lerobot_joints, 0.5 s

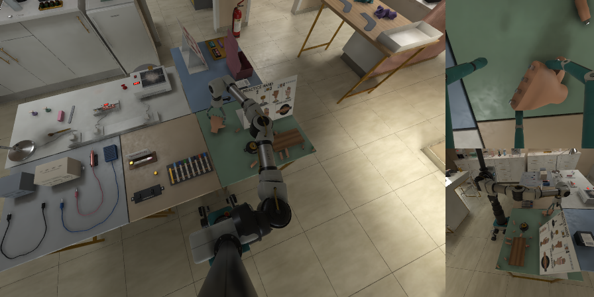R joints 93 24 -89 38 -92 88 49, 755 -215 69, 0 0 -100, -81 58 0, 110, tips 0 -70 200, 51 27 200, -49 27 200. Torso joints 283. Base. Camera 117 -27 1003, 37 -13 -92, -34 -94 0
{"j1.pos": 92.9, "j2.pos": 24.0, "j3.pos": -88.6, "j4.pos": 37.8, "j5.pos": -92.1, "j6.pos": 88.1, "j7.pos": 49.3, "grip.pos": 63, "thumb_x.pos": 0.0, "thumb_y.pos": -69.7, "thumb_z.pos": 199.7, "index_x.pos": 50.6, "index_y.pos": 27.1, "index_z.pos": 199.8, "middle_x.pos": -49.4, "middle_y.pos": 27.2, "middle_z.pos": 199.5, "t1.pos": 282.7, "forward.pos": 0.0, "left.pos": 0.0, "turn_left.pos": 0.0}

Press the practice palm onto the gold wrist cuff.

{"j1.pos": 97.9, "j2.pos": 25.7, "j3.pos": -87.8, "j4.pos": 43.2, "j5.pos": -91.0, "j6.pos": 93.9, "j7.pos": 52.9, "grip.pos": 54, "thumb_x.pos": 0.0, "thumb_y.pos": -69.6, "thumb_z.pos": 199.7, "index_x.pos": 28.2, "index_y.pos": 22.9, "index_z.pos": 198.5, "middle_x.pos": -26.6, "middle_y.pos": 24.1, "middle_z.pos": 198.3, "t1.pos": 282.7, "forward.pos": 0.0, "left.pos": -0.1, "turn_left.pos": 0.0}
